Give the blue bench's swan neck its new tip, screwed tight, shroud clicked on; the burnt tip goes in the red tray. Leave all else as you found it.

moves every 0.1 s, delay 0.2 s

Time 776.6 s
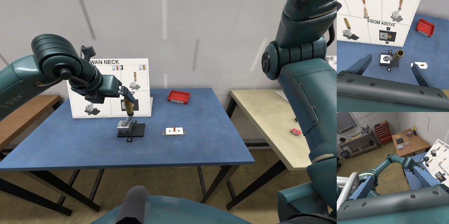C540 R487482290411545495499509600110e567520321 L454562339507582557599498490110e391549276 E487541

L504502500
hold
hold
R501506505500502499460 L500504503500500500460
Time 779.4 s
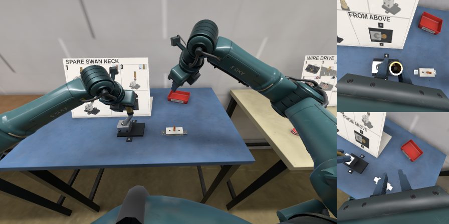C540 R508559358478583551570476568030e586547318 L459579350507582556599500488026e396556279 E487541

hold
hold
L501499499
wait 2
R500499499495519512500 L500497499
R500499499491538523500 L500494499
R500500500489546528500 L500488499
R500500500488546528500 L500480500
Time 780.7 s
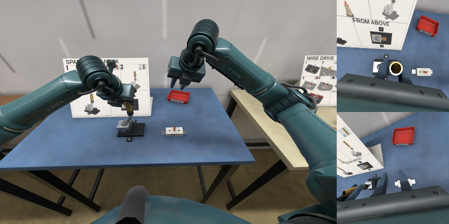C540 R508559358478583551596527498030e583552318 L459572350507582556599500488026e397553280 E487541

R500499500493527517500 L500477500
R500500500497511507500 L500485500
hold
hold
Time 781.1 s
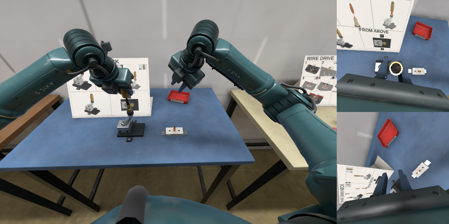C540 R508559358478583551565552444030e583553318 L459560350507582556599500487026e398547282 E487541

L500500500
hold
R499500500 L499500500
R493501498498500499500e496492503 L493499497500498500500
R485501497495502498500e488483507 L484499492500496500500
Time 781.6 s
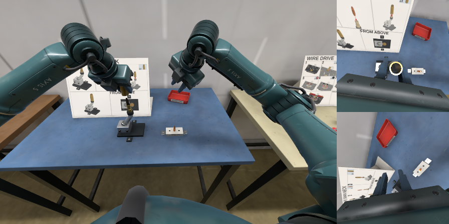C540 R508559358478583551563552442030e583553318 L459558350507582556599500487026e399546283 E487541

R471502494491503497500e475473511 L470499484500492500500
R458503491487505496500e462465514 L458499478499489500500
R451503489484506495500e451463512 L451498475499488500500e469499471
R449502489483506495500e444467507 L448499474498487500500
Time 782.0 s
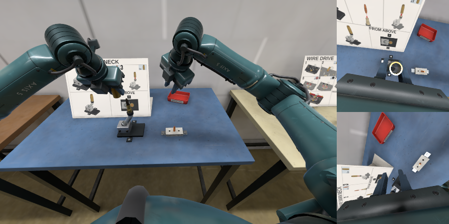C540 R499560356482589543563544436030e577547321 L450558345502582557600500496026e394547279 E487541

R449501489483506495500e439474502 L448497473498486500500
R449503488483506495500e437479496 L448499472498487500500
R450503489484506496500e438481490 L450498474499487500500
R454501490486506496500 L454499476499488500500
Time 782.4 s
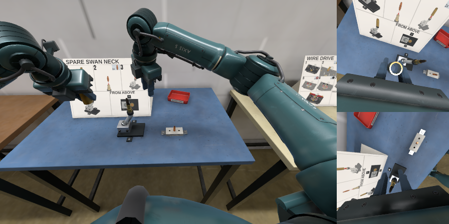C540 R477561351493598520559520422030e553532324 L429557334492583555599500515026e381546265 E487541

R466501492489504497500 L466498482499491500500
R479501495493502499500 L478499488499494500500
R491501499497501500500 L490500494
hold
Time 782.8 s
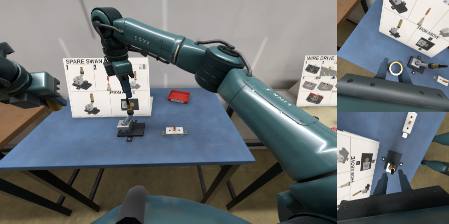C540 R460561347500600501554501416030e528526318 L412556324484584552595499530026e373545251 E487541

hold
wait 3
L500500501
hold
hold
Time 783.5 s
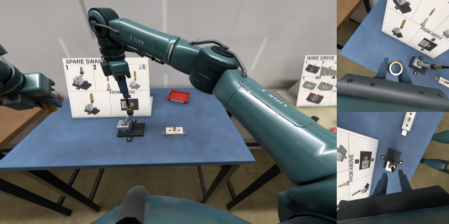C540 R459561347500600500553500415030e524526316 L410557323484584551595500531026e372545248 E487541

hold
R500504500500500500492
R500509500
R501517501
R501522501
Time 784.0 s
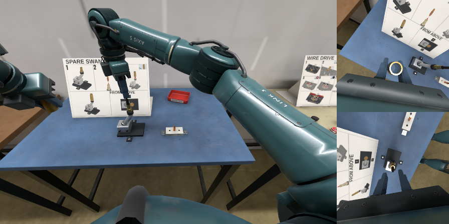C540 R459562347500600500553500415028e525526317 L410557324484584551595500531026e372545248 E487541

R501519500
R500512500
R500506500
hold
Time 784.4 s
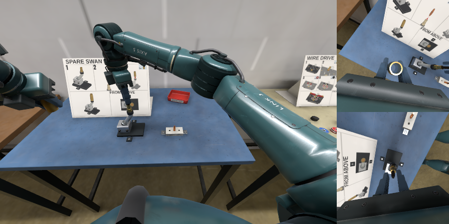C540 R459569347500600500553500415022e526531318 L410557323484584551595500531026e372545248 E487541

hold
R500499500500501500478
hold
hold
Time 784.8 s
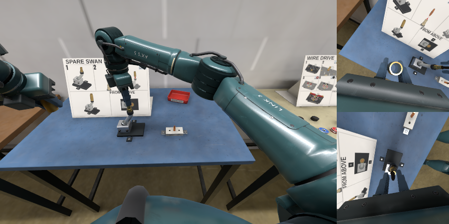C540 R459571347500600500553500415022e527531318 L410557324484584551595500531026e372545248 E487541

hold
hold
hold
hold
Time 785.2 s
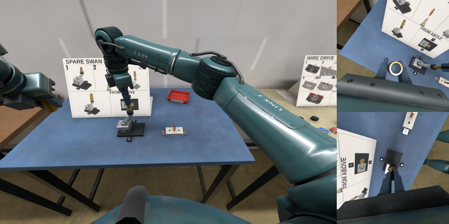C540 R459571347500600500552500415009e526531318 L410557324484584551595500531026e372545248 E487541

hold
R499500500500476500500
R499500500500453500500
R499500500500443500500
R499500500500443500500
R499500500500442500500
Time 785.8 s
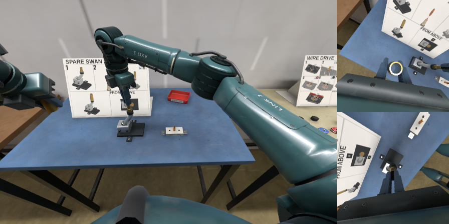C540 R459571347500600500577500436009e526531318 L410557324484584551595500531026e372545248 E487541

R499500500500442500500
R499500500500442500500
R499500500499442500500
R499500500499442500500
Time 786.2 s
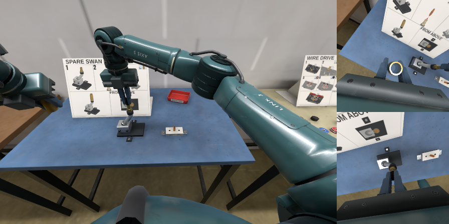C540 R459571347500600500599500514009e526531318 L410557324484584551595500531026e372545248 E487541

R499500500500443500500
R499500500500443500500
R499500500499442500500
R499500500499442500500
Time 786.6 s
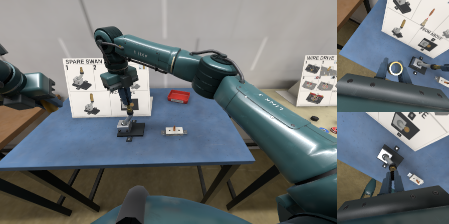C540 R459571347500600500556500583009e526531318 L410557324484584551595500531026e372545248 E487541

R499500500500442500500
R499500500500442500500
R499500500499442500500
R499500500499443500500
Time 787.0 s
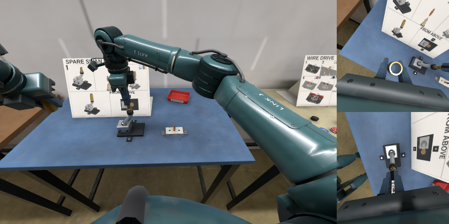C540 R459571347500600500475500597009e527530318 L410557324484584551595500531026e372545248 E487541

R499500500500443500500
R499500500500442500500
R499500500499442500500
R499500500499442500500
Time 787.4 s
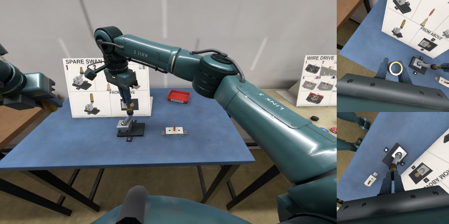C540 R459571347500600500412500547009e527530318 L410557324484584551595500531026e372545248 E487541

R499500500500444500500
R499500500500454500500
R499500500500466500511
R499500500500481500500
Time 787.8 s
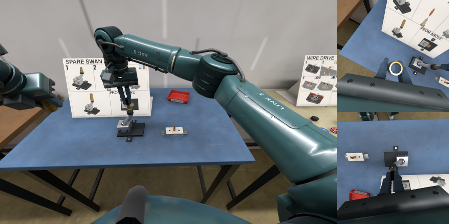C540 R459571347500600500406500466009e527530318 L410557324484584551595500531026e372545248 E487541

R500500500
hold
hold
hold
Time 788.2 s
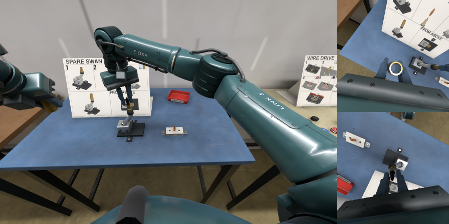C540 R459571347500600500421500439020e527530318 L410557324484584551595500531026e372545248 E487541

R500500500500523500500
R500500500500547500500
R500500500500556500500
R500500500500556500500
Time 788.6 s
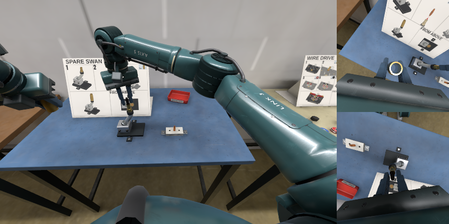C540 R459571347500600500409500458020e527530318 L410557324484584551595500531026e372545248 E487541

R500500500500557500500
R500500500500557500500
R501500500500557500500e500503501
R501500500500557500500
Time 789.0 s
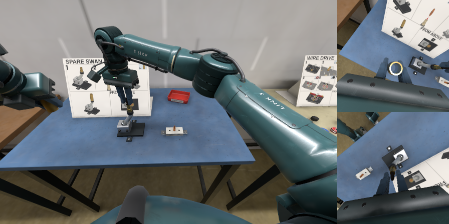C540 R459571347500600500408500539020e527530318 L410557324484584551595500531026e372545248 E487541

R500500500500557500500
R500500500501557500500
R500500500501557500500
R500500500500557500500
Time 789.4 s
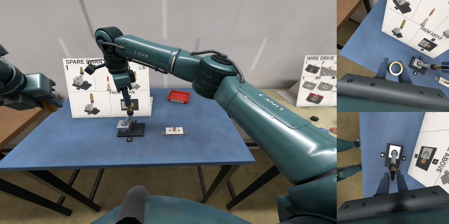C540 R459571347500600500467500595020e527531318 L410557324484584551595500531026e372545248 E487541

R500500500500557500500
R500500500500557500500
R500500500500557500500
R500500500500556500500
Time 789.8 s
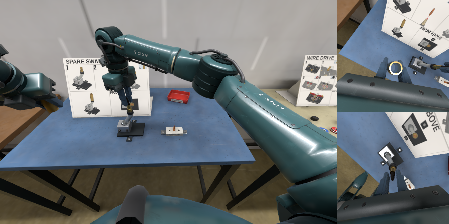C540 R459571347500600500549500587020e527531318 L410557323484584551595500531026e372545248 E487541

R500500500500556499500
R500499500500557499500
R500500500501557500500e499503501
R501500500501557500500
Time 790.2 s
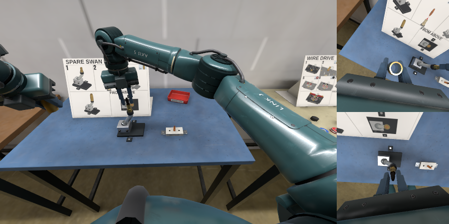C540 R459571347500600500597500523020e527530318 L410557324484584551595500531026e372545248 E487541

R501500500500557500500
R500500500500557500500
R500500500500557500500
R500500500500555500500
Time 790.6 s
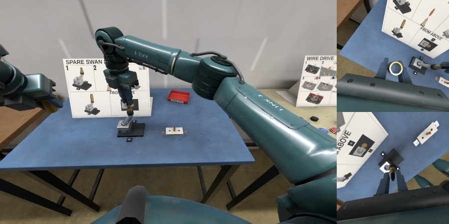C540 R459571347500600500582500443020e527531318 L410557324484584551595500531026e372545248 E487541

R500500500500545500500
R500500500500533500500
R500500500500518500500
hold
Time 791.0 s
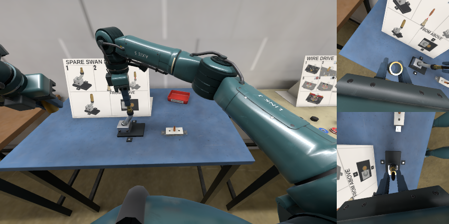C540 R459571347500600500524500403020e527531318 L410557324484584551595500531026e372545248 E487541

hold
R500500500500500500480
hold
hold
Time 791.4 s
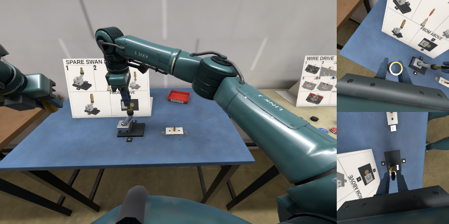C540 R459571347500600500514500401020e527531318 L410557324484584551595500531026e372545248 E487541

hold
hold
hold
R500500501500477500500
R500500501500453500500
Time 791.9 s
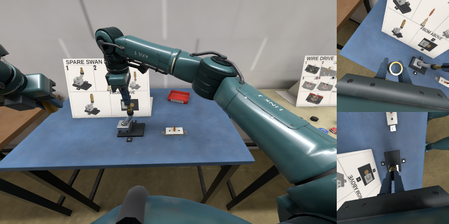C540 R459571347500600500513500401009e527531318 L410557324484584551595500531026e372545248 E487541

R500500501500443500500
R500500500500443500500
R500500500500444500500
R500500500500443500500
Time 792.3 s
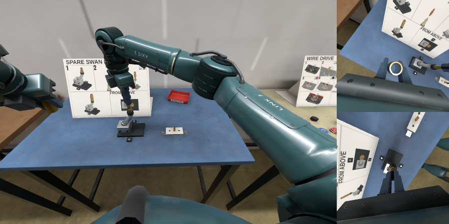C540 R459571347500600500570500429009e527531318 L410557324484584551595500531026e372545248 E487541

R500500500500443500500
R500500500500443500500
R500500500500443500500
R501500500500443500500
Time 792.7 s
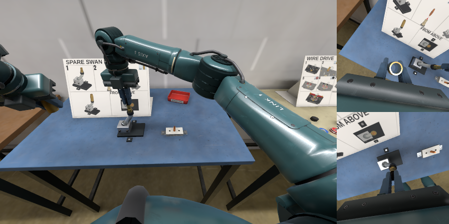C540 R459571347500600500600500504009e527531318 L410557324484584551595500531026e372545248 E487541

R501500500499443500500
R501500500499443499500
R501500500500444499500
R501500500500443500500
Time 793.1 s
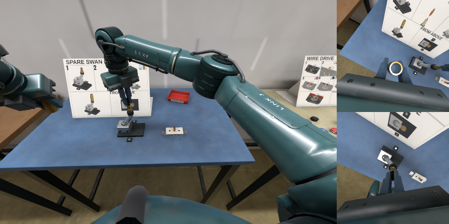C540 R459571347500600500563500577009e527531318 L410557324484584551595500531026e372545248 E487541

R501500500499443500500
R501500501499443500500
R501500501500443500500
R501500501500443500500
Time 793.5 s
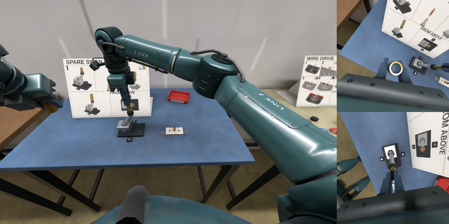C540 R459571347500600500485500599009e527530318 L410557324484584551595500531026e372545248 E487541

R501500501500443500500
R501500501500444500500
R501500501500444500500
R501500501500443499500
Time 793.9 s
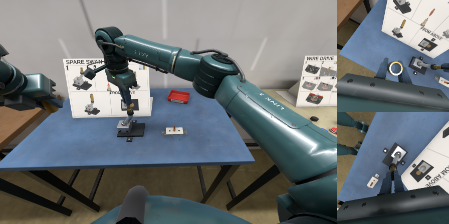C540 R459571347500600500416500555009e527530318 L410557324484584551595500531026e372545248 E487541

R501500501500443499500
R501500501499445500500
R501500501499455500500
R500500501500467500511
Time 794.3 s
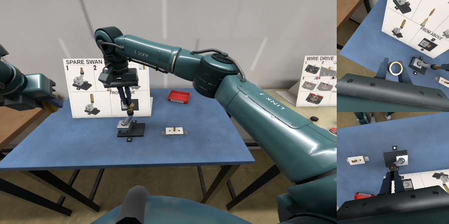C540 R459571347500600500403500475009e527530318 L410557324484584551595500531026e372545248 E487541

R500500501500482499500
hold
hold
hold
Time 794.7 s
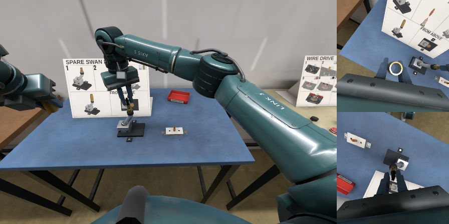C540 R459571347500600500421500439020e527530318 L410557323484584551595500531026e372545248 E487541

hold
R500500500500523500500
R500500500501546500500e501504500
R500500500501556500500
R500500500500557500500
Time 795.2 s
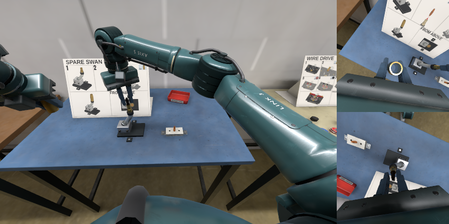C540 R459571347501600500414500449020e526530318 L410557324484584551595500531026e372545248 E487541

R500500500500557500500
R500500499501557500500
R500500500501557500500
R500500500501557500500
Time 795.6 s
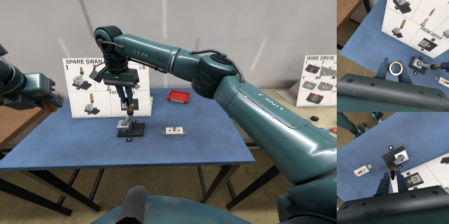C540 R459570347501600500404501529020e526530318 L410557324484584551595500531026e372545248 E487541

R500500500500557501500
R500500500500556501500
R500500500500557500500
R500500500500557499500
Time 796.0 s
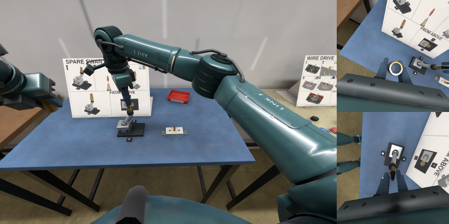C540 R459570347500600500458500591020e527530318 L410557324484584551595500531026e372545248 E487541

R500500500501557500500
R500500500501557500500
R500500500500557500500
R500500500500557500500
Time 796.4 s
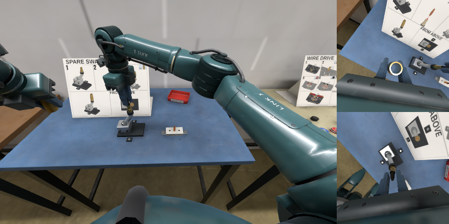C540 R459570347500600500539500592020e527530318 L410557324484584551595500531026e372545248 E487541

R500500500500557500500
R501500500500557500500
R501500500500556500500e500503501
R500500500501556499500
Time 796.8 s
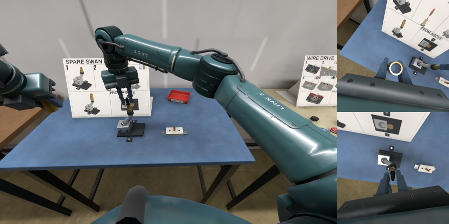C540 R459571347500600500595500532020e527530318 L410557324484584551595500531026e372545248 E487541

R499500500500557499500
R500500500500557500500
R500500500501557500500
R500500500501555500500
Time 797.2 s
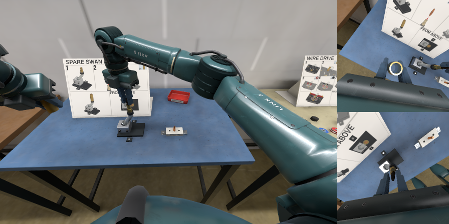C540 R459571347500600500588500452020e526531318 L410557324484584551595500531026e372545248 E487541

R500500500500546500500
R500500500500533500500
R500500500500518500500
hold
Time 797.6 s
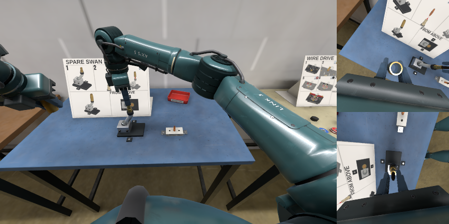C540 R459571347500600500529500404020e527531318 L410557324484584551595500531026e372545248 E487541

hold
R500500500500499500480
hold
R500500500500500500500
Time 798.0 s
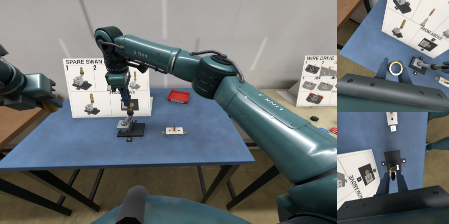C540 R459571347500600500513500401020e527531318 L410557324484584551595500531026e372545248 E487541

hold
hold
hold
R500500501500477500500
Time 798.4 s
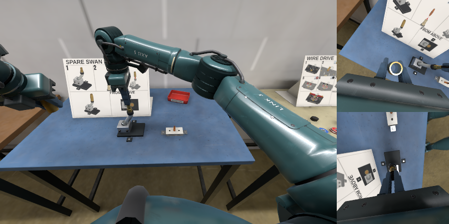C540 R459571347500600500513500401009e527531318 L410557324484584551595500531026e372545248 E487541

R500500501500453500500
R500500501500444500500
R500500500500444500500
R500500500499443500500
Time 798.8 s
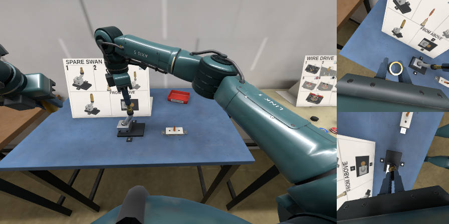C540 R459571347500600500554500416009e527531318 L410557324484584551595500531026e372545248 E487541

R500500500499443500500
R500500500500443500500
R500500500500443500500
R500500500499443500500
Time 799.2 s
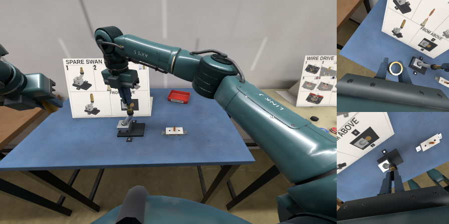C540 R459571347500600500599500483009e527530318 L410557324484584551595500531026e372545248 E487541

R501499500499443500500
R501499500500443500500
R501499500500443500500
R501499500500443500500
